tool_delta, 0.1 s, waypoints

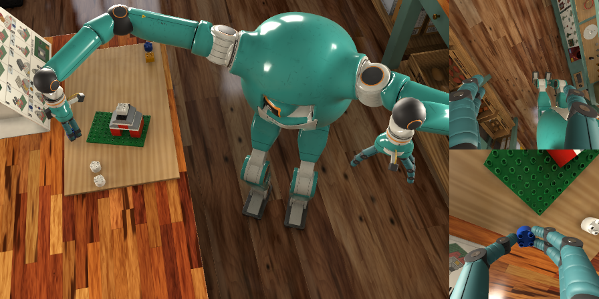R -518 1300 956, 3 100 -3, 61 -4 -79, 22, tips 0 -19 144, 12 20 146, -12 21 146. L 401 1125 696, 0 100 -1, -96 0 29, 126, tips 0 75 145, 12 -74 147, -12 -74 147. Base. Camera 2158, -1 83 56, 100 1 0

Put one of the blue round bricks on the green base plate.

R534512462500501461485t500517493i500487496m500484495 L500500500500499500500 B500500500
